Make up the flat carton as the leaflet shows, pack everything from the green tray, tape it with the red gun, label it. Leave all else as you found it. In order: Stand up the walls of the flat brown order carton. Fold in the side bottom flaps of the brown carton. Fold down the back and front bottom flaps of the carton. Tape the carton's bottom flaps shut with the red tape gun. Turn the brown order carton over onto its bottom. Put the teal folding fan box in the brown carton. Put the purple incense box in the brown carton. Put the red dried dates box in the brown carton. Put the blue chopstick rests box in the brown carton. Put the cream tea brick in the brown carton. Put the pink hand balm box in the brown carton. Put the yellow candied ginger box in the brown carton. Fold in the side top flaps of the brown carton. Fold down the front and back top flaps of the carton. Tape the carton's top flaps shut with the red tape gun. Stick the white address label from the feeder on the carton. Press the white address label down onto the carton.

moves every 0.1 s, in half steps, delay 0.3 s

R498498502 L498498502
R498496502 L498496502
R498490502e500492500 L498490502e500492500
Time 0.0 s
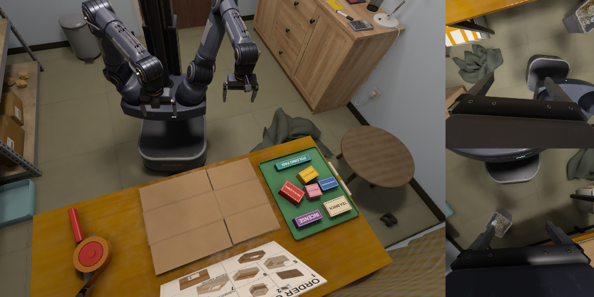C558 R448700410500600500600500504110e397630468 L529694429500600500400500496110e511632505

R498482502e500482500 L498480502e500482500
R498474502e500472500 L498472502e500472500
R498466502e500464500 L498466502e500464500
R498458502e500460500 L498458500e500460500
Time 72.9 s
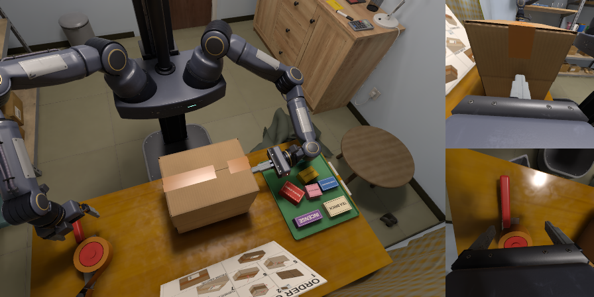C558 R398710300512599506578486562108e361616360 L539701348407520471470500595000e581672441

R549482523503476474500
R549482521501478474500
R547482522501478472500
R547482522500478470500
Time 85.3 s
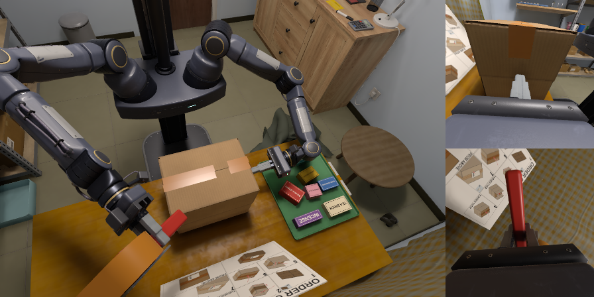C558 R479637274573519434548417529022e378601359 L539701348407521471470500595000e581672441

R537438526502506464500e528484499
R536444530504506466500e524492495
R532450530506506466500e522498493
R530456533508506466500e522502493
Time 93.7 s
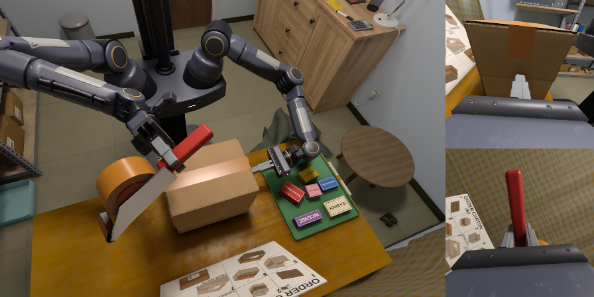C558 R484612305561486422470405494022e374596364 L539701348407520471470500595000e581672441

R491520480484490533500
R485526479484492533500
R483532479486492533500
R481538479488492533500
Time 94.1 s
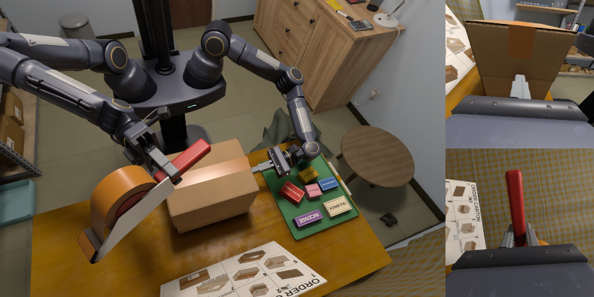C558 R483615300570492430493400505022e372595366 L539701348407520471470500595000e581672441

R477540479490492535500
R475544481490492535500
R471550481490490535500
R465556480492490534500
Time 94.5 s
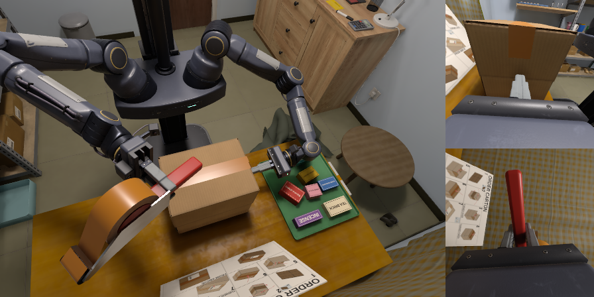C558 R480624294576505436521404516022e369596367 L539701348407520471470500595000e581672441

R461558480494492536500
R461558482494492534500
R457562484496490536500
R451566485498490536500
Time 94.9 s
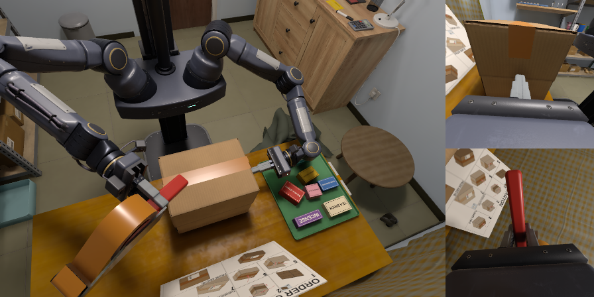C558 R474635289578520441541412524022e366599367 L539701348407521471470500595000e581672441

R445568487498492534500
R443570489500492534500
R439570491502490536500
R436570493504490536500
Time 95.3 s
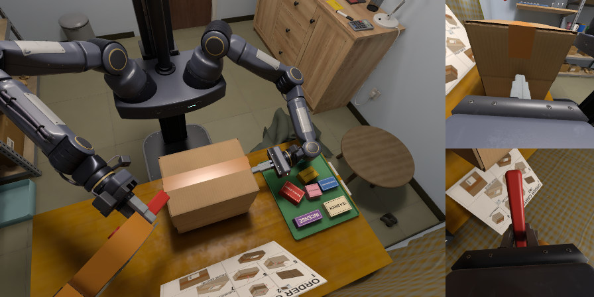C558 R463651285573543446564429530022e363603366 L539701348407521471470500595000e581672441

R434570497504490534500
R432570502506490532500
R428570504508490532500e492522492
R428568506508490532500e493524490
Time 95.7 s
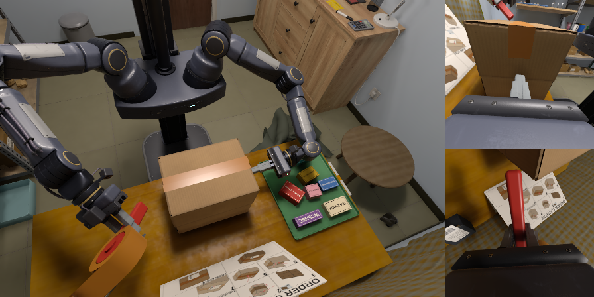C558 R450668283562563454578447533022e363606365 L539701348407521471470500595000e581672441

R424564508510490532500e500514492
R421562514512490531500e502510494
R419562518512488531500e502510494
R419560518512490529500e504512492
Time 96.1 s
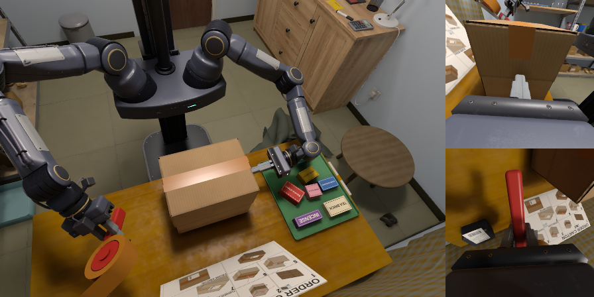C558 R434684283548580464586465537022e361610363 L539701348407521471470500595000e580672441

R417554520514490529500e504510492
R415550524518490529500e503514490
R413546529518490529500e504512492
R417542530517490527500e504512492
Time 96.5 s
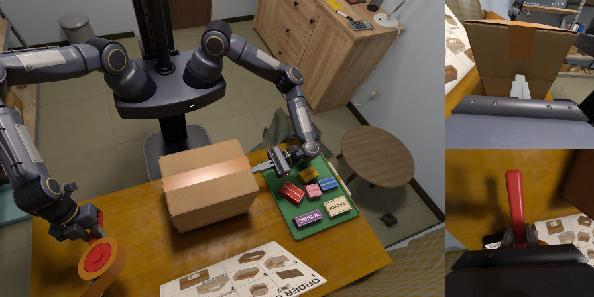C558 R416698287529593477589482542022e362612362 L539701348407521471470500595000e581672441

R418548532517490527500e503518490
R425556528515492523500e503528486
R453574518509496514500e505544480
R484586507502498504500e505558478
